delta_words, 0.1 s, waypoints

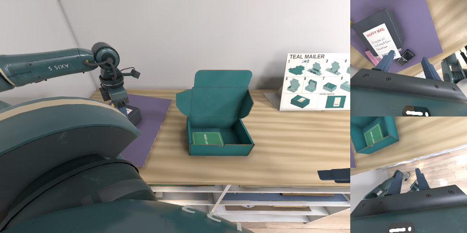R 368 311 143, -25 89 38, 96 28 -2, 36. L -203 328 396, -4 100 1, 54 3 -84, 72. Base. Head 47 41. Camera 478, 0 66 75, 100 0 0

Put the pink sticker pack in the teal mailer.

R right 0 L left 73 up 4 away 23 ccw 12 close 1 B500499500 E499500
